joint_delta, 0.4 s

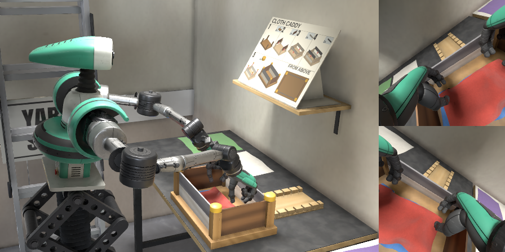R joints 84 88 -85 111 -103 51 -150, 481 -371 907, -9 11 -99, 100 1 -9, 30, tips 15 24 125, 24 69 126, 6 69 125, -10 40 66, -22 39 60. L joints 88 -7 -89 78 49 -81 88, 479 -204 907, -8 -11 -99, -100 1 8, 30, tips 15 -24 124, 23 -69 125, 6 -70 125, -10 -40 66, -22 -39 59. Torso joints 242. Base. Camera -215 -1569 1660, 37 87 -34, 92 -38 2

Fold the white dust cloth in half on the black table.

R530527542530529551492499t500500500i500500500m500500500r500500499l500500500 L545504528528529460501501t499500500i501499500m500500499r500500500l500500499 B500500500
